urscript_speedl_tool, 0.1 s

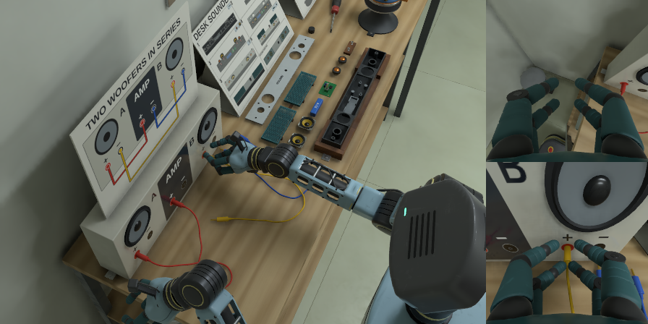R -90 1190 881, -81 43 40, 45 0 89, 20, tips 19 -18 131, 19 18 131, -19 9 131, -19 -9 131. L -226 1068 396, -67 74 5, 8 0 100, 22, tips 19 19 131, 19 -20 131, -19 -19 131, -19 19 131. Base. Camera 1266, -1 81 58, 100 1 0

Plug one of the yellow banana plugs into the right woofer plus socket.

speedl(in_tool([0.000, 0.000, 0.000, 0.00, 0.00, 0.00]), a=5) # right
rq_move(209) # right
set_thumb([0.000, 0.000, 0.000]) # right
set_index([0.000, 0.000, 0.000]) # right
set_middle([0.000, -0.031, -0.023]) # right
set_ring([0.000, 0.027, -0.028]) # right
speedl(in_tool([0.000, 0.000, 0.000, 0.00, 0.00, 0.00]), a=5) # left
rq_move(205) # left
set_thumb([0.000, 0.000, 0.000]) # left
set_index([0.000, 0.000, 0.000]) # left
set_middle([0.000, 0.000, 0.000]) # left
set_ring([0.000, 0.000, 0.000]) # left
set_base([0.000, 0.000, 0.00])
